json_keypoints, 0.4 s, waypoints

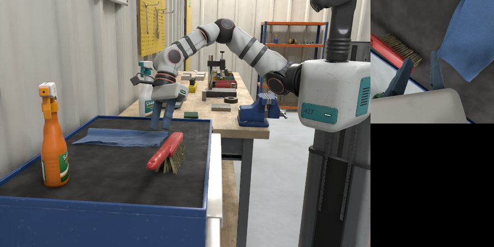R 529 -284 1027, 41 19 -89, 0 -98 -21, 50. Camera 1052 485 1286, -62 -74 -26, -77 64 1
{"arm": {"points": [479.6, -307.0, 1134.0, 529.2, -250.4, 1034.2, 528.9, -318.5, 1019.8]}}

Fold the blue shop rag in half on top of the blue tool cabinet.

{"arm": {"points": [439.3, -325.6, 1185.8, 499.2, -263.5, 1095.5, 493.0, -329.1, 1073.1]}}
